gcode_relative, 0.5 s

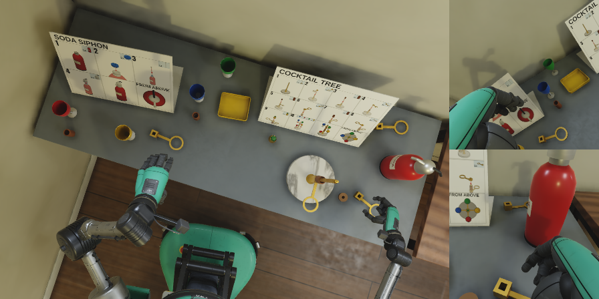R 520 -574 79, 25 44 -86, 88 -48 0, 29, tips 15 17 124, 15 77 125, 6 44 74, -10 40 66, -21 39 60. L 497 157 442, 0 0 -100, -100 0 0, 96, tips 15 12 123, 21 -106 124, 4 -106 125, -13 -107 122, -28 -104 102. Base. Camera 553 6 1414, 6 0 -100, 17 -98 1

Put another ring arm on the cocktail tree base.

T1 G91 G1 X2.2 Y-0.4 Z-11.4 A0.1 B0.1 C-0.4 S28.7
